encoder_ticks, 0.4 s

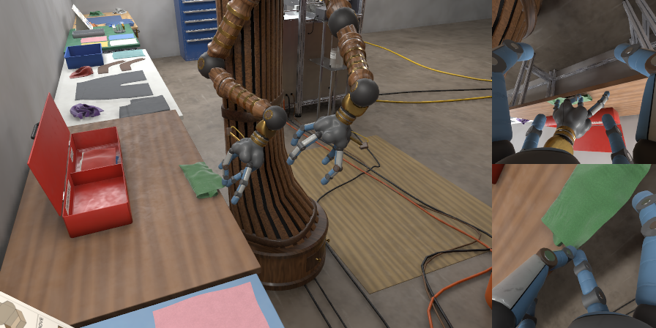R joints -4 -38 32 115 -16 -98 -67, 69 -584 886, -46 -41 -79, 59 52 -62, 0, tips 0 -7 180, 115 0 177, 4 6 182, -116 0 177. L joints -52 56 -37 26 61 -82 -147, 332 -481 983, -50 -14 -86, 78 -51 -37, 160, tips 0 89 179, 90 0 179, 0 -90 179, -90 0 179. Torso joints 600. Base. Camera 654 -1505 1599, -42 75 -51, 88 47 -3
2001,1619,2415,3359,1867,936,1288,0,0,-7,180,115,0,177,4,6,182,-116,0,177,1456,2680,1633,2343,2746,1112,376,160,0,89,179,90,0,179,0,-90,179,-90,0,179,600,0,0,2048

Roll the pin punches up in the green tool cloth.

1999,1627,2408,3336,1862,949,1299,0,0,11,168,120,0,175,0,-23,163,-119,0,175,1456,2680,1633,2343,2746,1112,375,159,0,90,179,90,0,178,0,-89,178,-90,0,178,600,0,0,2048
